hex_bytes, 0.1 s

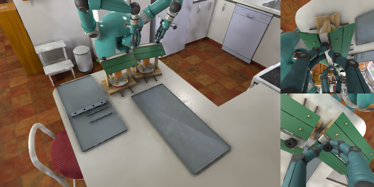R -35 610 1140, 0 100 -1, 43 0 90, 16, tips 0 -17 144, 12 15 145, -12 17 146. L 125 593 1184, -42 91 -3, 8 0 -100, 4, tips 0 11 146, 12 -10 147, -12 -10 146. Base. Camera 874, 0 69 72, 100 0 0

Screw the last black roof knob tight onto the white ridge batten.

800800800800800800FE4800800800800800800800800800800800800800800800F278008008008007F47F6800800800800800800
